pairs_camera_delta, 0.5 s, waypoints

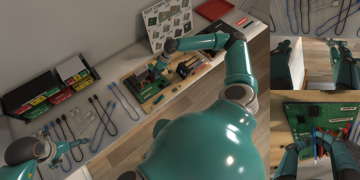R 138 -92 851, -18 54 82, -79 42 -45, 2, tips 0 -11 145, 12 8 146, -12 8 146. L -260 253 535, 5 43 90, 81 -54 21, 126, tips 0 75 145, 12 -74 147, -12 -74 147. Base. Camera 795, -5 -43 -90

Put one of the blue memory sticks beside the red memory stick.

R: position x=+0 y=+0 z=+0 rotation rx=-0.1 ry=+0.5 rz=-0.3 grip=+7 thumb thumb_x=+0 thumb_y=-3 thumb_z=+0 index index_x=+0 index_y=+3 index_z=+0 middle middle_x=+0 middle_y=+3 middle_z=+0 | base forward=+0 left=+0 turn_left=+0.0
